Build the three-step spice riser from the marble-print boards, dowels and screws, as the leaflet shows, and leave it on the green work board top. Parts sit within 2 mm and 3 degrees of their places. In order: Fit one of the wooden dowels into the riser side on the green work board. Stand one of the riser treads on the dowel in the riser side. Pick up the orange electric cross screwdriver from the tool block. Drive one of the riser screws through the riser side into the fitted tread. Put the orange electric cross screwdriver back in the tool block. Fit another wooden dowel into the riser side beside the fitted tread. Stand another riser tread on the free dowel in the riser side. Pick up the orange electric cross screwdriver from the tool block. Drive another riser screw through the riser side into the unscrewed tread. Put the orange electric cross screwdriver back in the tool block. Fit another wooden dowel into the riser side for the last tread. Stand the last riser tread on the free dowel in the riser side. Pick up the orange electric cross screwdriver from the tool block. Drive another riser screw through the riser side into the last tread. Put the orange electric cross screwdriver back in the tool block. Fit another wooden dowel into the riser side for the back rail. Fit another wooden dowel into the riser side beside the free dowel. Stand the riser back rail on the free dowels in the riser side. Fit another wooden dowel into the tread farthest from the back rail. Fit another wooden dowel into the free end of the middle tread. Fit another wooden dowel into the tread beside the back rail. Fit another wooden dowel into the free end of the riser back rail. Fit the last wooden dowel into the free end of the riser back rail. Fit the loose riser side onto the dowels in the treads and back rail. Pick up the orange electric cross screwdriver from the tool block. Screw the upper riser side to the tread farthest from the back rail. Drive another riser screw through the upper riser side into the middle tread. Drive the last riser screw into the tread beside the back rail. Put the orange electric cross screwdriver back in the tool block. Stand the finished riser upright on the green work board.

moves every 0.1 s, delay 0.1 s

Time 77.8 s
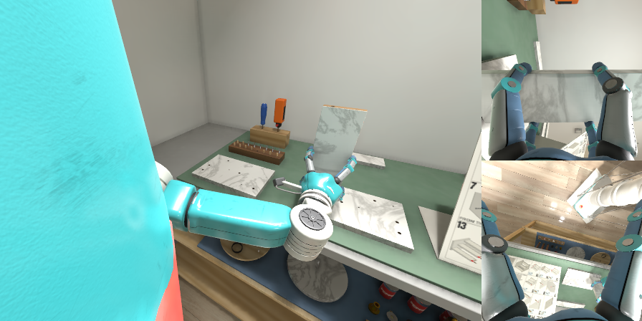C530 R588508227500600501448499586126t500395599i604500600m500604600r396500600e606472159 L555564347551499586438430536115t500565624i564500624m500437624r436500624e458549309 E559530

hold
hold
L499518500
L499520500
hold
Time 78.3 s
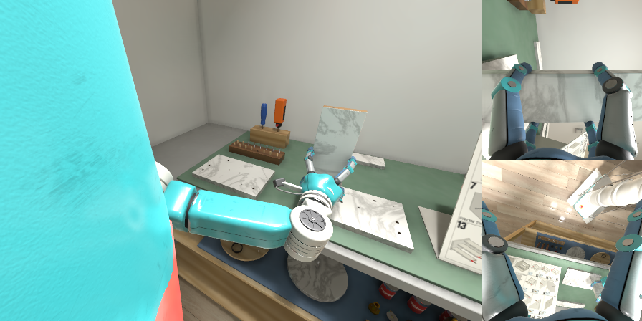C530 R588508227500600501448499586126t500395599i604500600m500604600r396500600e607472159 L555564347551499586438430536115t500565624i564500624m500437624r436500624e458549309 E559530

hold
L499519500
L499520500
hold
L500520500
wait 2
L500511500
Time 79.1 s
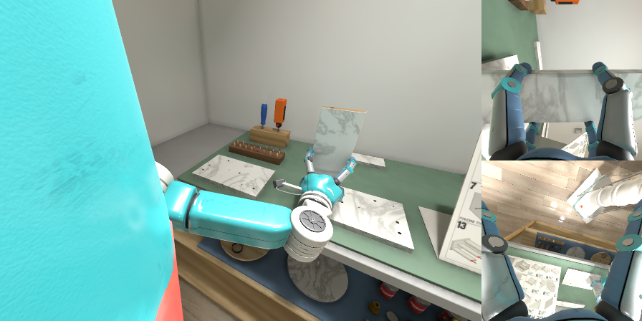C530 R588508227500600501448499586126t500395599i604500600m500604600r396500600e607472159 L555564347551498586438430536115t500565624i564500624m500437624r437500624e459549309 E559530

L500503500
L500500500
L499497500e499499504
L498491500
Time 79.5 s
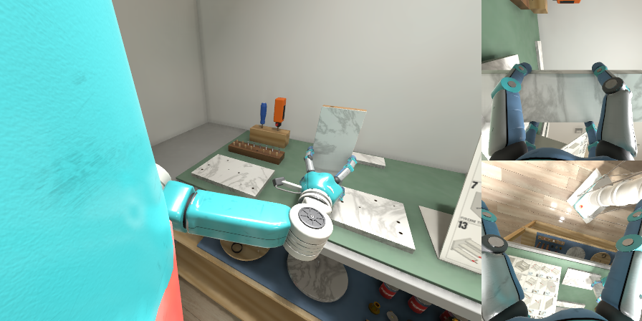C530 R588508227500600501448499586126t500395599i604500600m500604600r396500600e606472158 L554564346552500586439430537115t500565624i564500624m500437624r436500624e456549308 E559530

L499484502
L503475509
L507469517
L511466525
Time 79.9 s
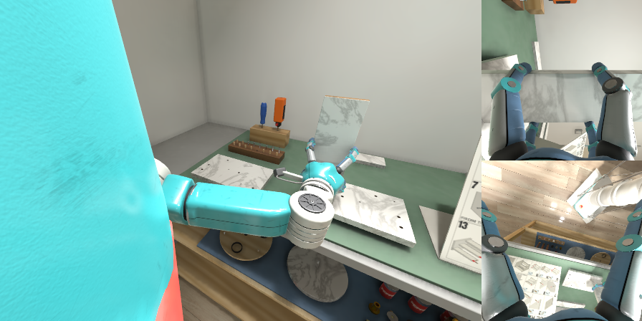C530 R588508227500600501448499586126t500395599i604500600m500604600r396500600e606472158 L555557349552501586440430538115t500565625i564500624m500437624r436500624e456548310 E559530

L512467529e511489521
L512468530501500497500
L511472526
L507480518
